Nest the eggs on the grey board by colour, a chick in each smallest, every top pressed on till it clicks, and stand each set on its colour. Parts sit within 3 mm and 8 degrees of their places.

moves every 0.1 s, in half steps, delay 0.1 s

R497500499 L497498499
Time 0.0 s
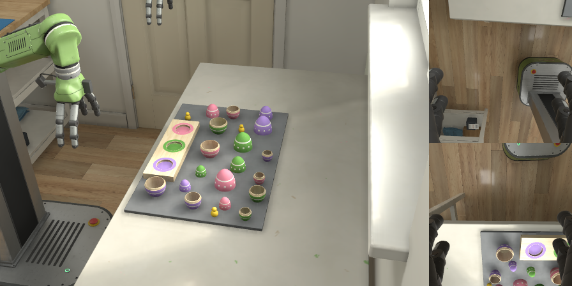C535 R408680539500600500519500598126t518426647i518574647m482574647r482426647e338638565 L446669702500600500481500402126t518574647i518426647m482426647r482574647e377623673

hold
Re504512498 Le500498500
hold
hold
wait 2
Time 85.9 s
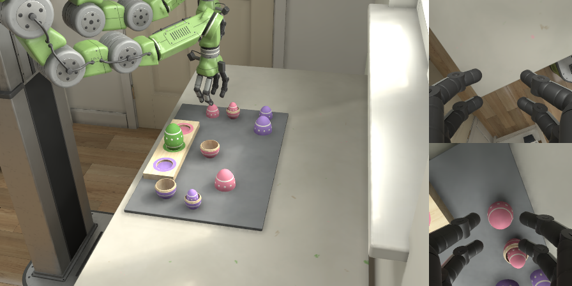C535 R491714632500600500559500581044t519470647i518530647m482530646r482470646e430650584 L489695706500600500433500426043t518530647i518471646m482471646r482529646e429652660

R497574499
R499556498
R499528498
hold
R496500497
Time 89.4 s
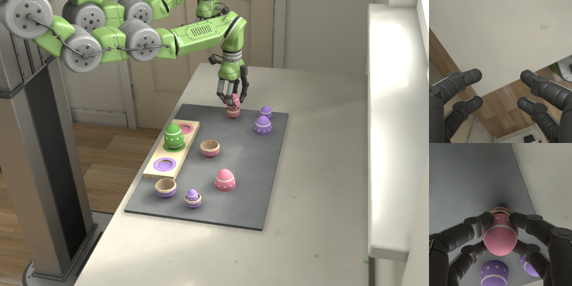C535 R507718628500600500559500581016t520486644i518518646m482519646r482480646e443643586 L488695706500600500433500426043t518530647i518471646m482471646r482529646e429652660

R496522497i501462477m501461476r501540476
R496522495i501462477m501461476r501540476
R494522496i501462477m501461476r501540476
R490526494i502463478m502461476r502540476
R490532494t498523487m500462477r500539477
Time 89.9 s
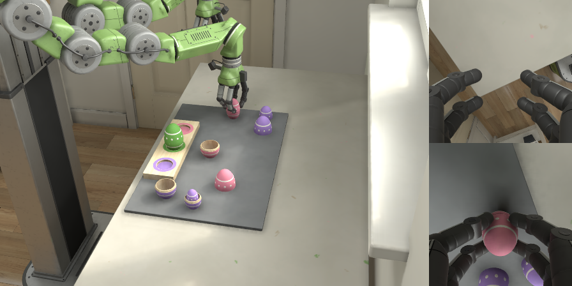C535 R507721628502600501559498581016t520485644i518517646m482519646r482480646e443646586 L488695706500600500433500426043t518530647i518471646m482471646r482529646e429652661

R490530494
hold
hold
R494496492
R493462486
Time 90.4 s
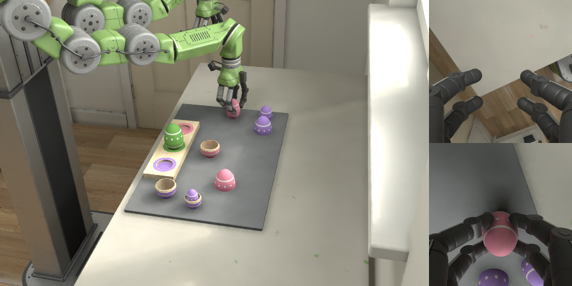C535 R507721628501600501559499581016t520486644i518517646m482519646r482480646e443646585 L488695706500600500433500426043t518530647i518471646m482471646r482529646e429653661

R490438461
R477432429
R465452399
R462468385
R462482381
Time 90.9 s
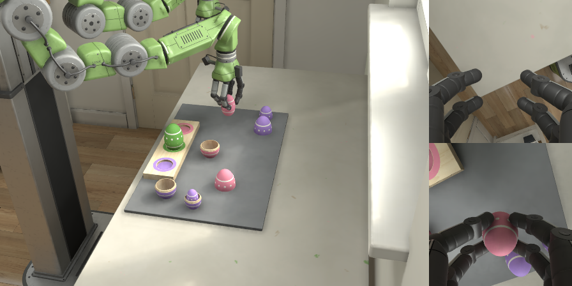C535 R501708608501600501559499581016t520486644i518517646m482519646r482480646e432650572 L488695706500600500433500426043t518530647i518471646m482471646r482529646e429652661

R464490380e452526439
R464496380e452528441
R466498383
R468498402
R475498425
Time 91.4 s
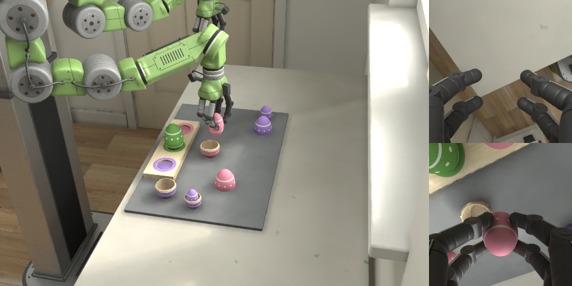C535 R492707577501600501559499581016t520486644i518517646m482519646r482480646e419656557 L488695706500600500433500426043t518530647i518471646m482471646r482529646e429652661

R486498458
Rt498520490i500465480m500465480r500536480
Rt498514494i500473487m500472487r500528487
hold
hold
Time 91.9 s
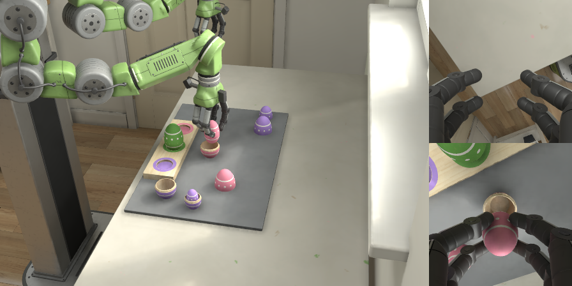C535 R491707574500600500559500581016t520485644i518517646m482519646r482480646e417657555 L489695706500600500433500426043t518530647i518471646m482471646r482529646e429652661

hold
R488516503t498514494i500475488m500474488r500527488
R483536511t498511495i500478490m500477490r500524490
R486546507t498510496i500480491m500480491r500521491
R496542502502498499500t498509496i500482492m500481492r500520492
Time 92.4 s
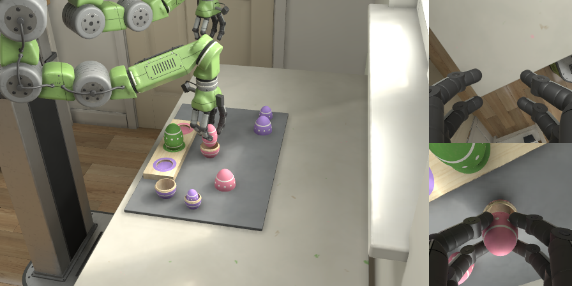C535 R489713575500600500559500581017t520485644i518517646m482519646r482480646e415660555 L488695706500600500433500426043t518530647i518471646m482471646r482529646e429652661

R499534498t498508497i500483493m500483493r500519493
R499522498i500484494r500518494
R496512497i500485494m500484494r500517494
R497502499i500486494
Rt499508497m500485494
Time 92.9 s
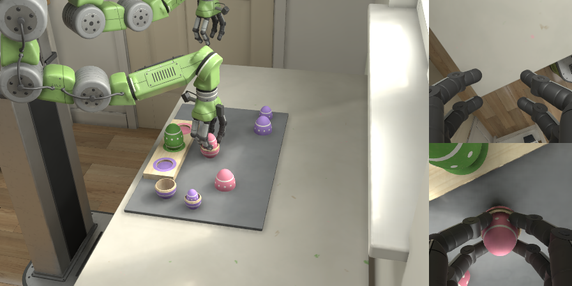C535 R489719575500600501558499581017t520484645i518517646m482519646r482479646e414662555 L488695706500600500433500426043t518530647i518471646m482471646r482529646e429652661

Ri500486495r500516494
hold
Rt499506498i500490496m500489496r500512496 L500500496500502500500
Rt499502499i500496499m500496499r500504499 L511506477500508500500
R497500499500498500500t500499500i500501500m500501500r500499500 L526512452500514500500
R498500496500496500500t500499500i500501500m500501500r500499500 L541520424500518500500
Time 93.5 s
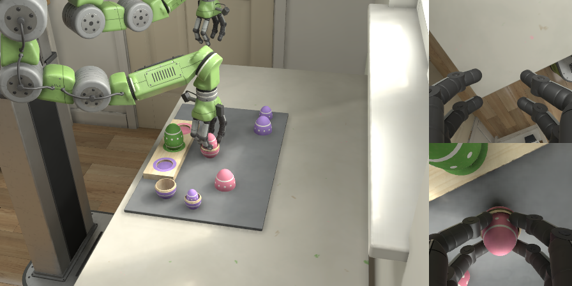C535 R489719576500600501558499581018t520484645i518518646m482520646r482479646e414662555 L490696703500600500430500429043t518530647i518471646m482471646r482529646e430653659

R498498496t500498500i500502500m500502500r500499500 L553526403500518500500
R497498499500498500500t500497500i500502500m500502500r500498500 L558528394500520500500
R497498499500496500500t499493500i500507500m500505500r500495500e501498502 L560526393499520498500e524518475
R497496499500496500500t499488501i500512500m500509500r500490500 L559526396499520498500
R497490499t499490501i500509500m500507500r500493500 L560524395499520498500
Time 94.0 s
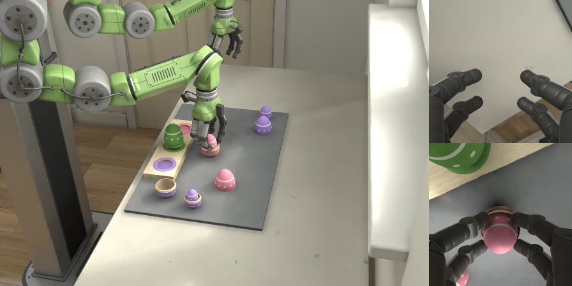C535 R489719575500600501555500583033t520476645i518525646m482526646r482472647e414662555 L507704674500600501417500444043t518530647i518471646m482471646r482529646e435657652

R497466499500498500500t499494501r500497500 L560520393499522498500
R497442493 L560520393499522498500
R493432472498500501500 L560520393499522498500
R488434443e492480484 L560520393499520498500e528498484
R481444411500502500500 L560518393497520499500
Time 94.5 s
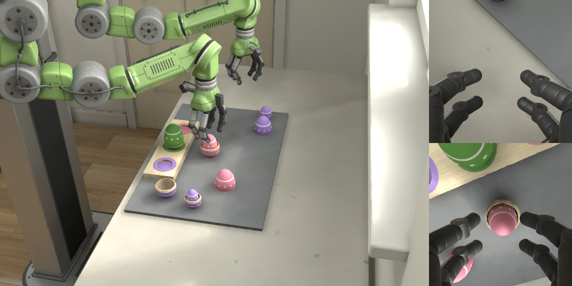C535 R488707572500600500555500584044t519470646i518530646m482531646r482469647e413657554 L521710649500600501408500460043t518530647i518471646m482471646r482529646e446657644

R476456385 L559516396498520501500
R470470374 L549510414499518498500
R467478372 L534508437499516498500
R465484373498502501500 L517502467499510498500
R462488372
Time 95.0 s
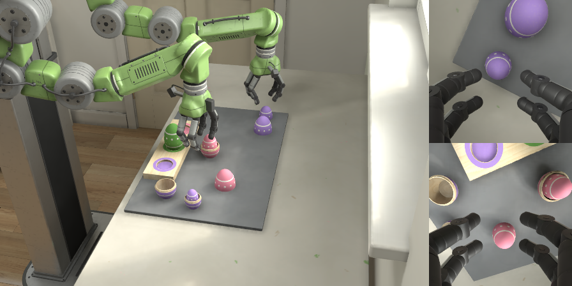C535 R481697541501600501555499583045t519470646i518530646m482531646r482469647e406655545 L534714626499600501403499475043t518530647i518471646m482471646r482529646e458653637

R459492373498502501500
R456492372 L499498503499500498500
R452496374
R451498375498502501500
R447500377
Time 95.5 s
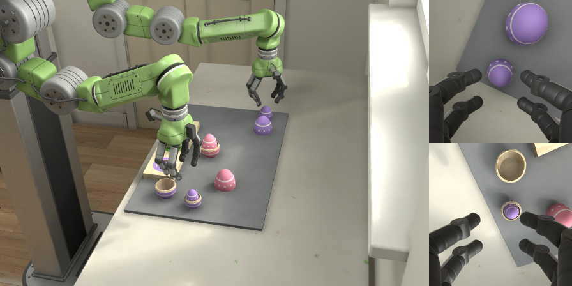C535 R470695508501600501556499583045t519470646i518530646m482531646r482469647e403655538 L534714626500600500403500476043t518530647i518471646m482471646r482529646e458653637

R442500379
R436500382
R429498385498502501500
R422498389
R417500398496502502500
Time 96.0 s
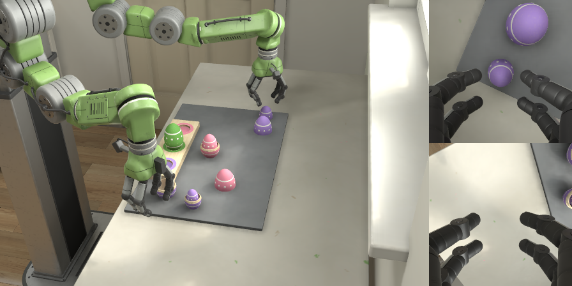C535 R452695474500600501558499582045t519470646i518530646m482531646r482469647e402655528 L534714626500600500403500476043t518530647i518471646m482471646r482529646e458653637

R425500419
R441500442
R466500470
hold
hold
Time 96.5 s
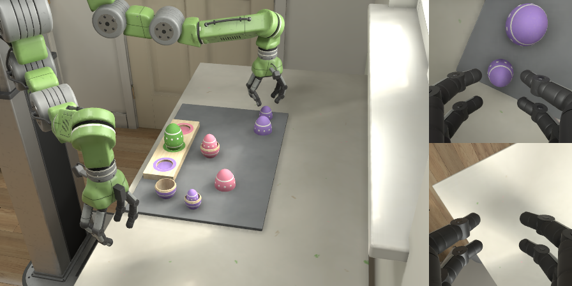C535 R439695460500600500558500581045t519470646i518530646m482531646r482469647e400656523 L534714626500600500403500476043t518530647i518471646m482471646r482529646e458653637

R499498503
hold
hold
L496498502
R499498503 L496498502
hold
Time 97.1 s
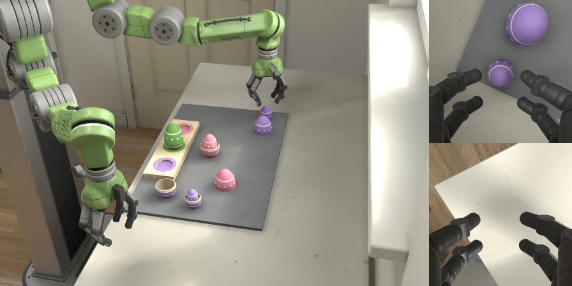C535 R439695461500600500558500581045t519470646i518530646m482531646r482469647e400656523 L534714626500600500403500476043t518530647i518471646m482471646r482529646e458654637

hold
hold
L498540501
L496578502
L496574502
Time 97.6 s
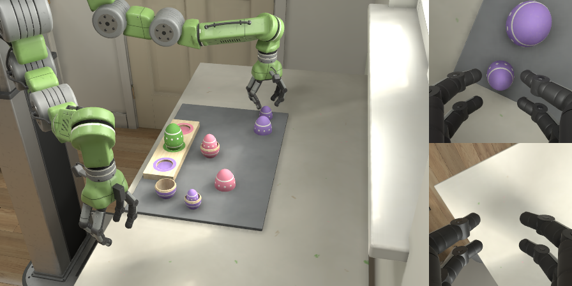C535 R439695461500600500558500581045t519470646i518530646m482531646r482469647e400656523 L534722626499600500403500476044t518530647i518471646m482471646r482529646e458656637

L498542501
L498518501
R496498502
hold
hold
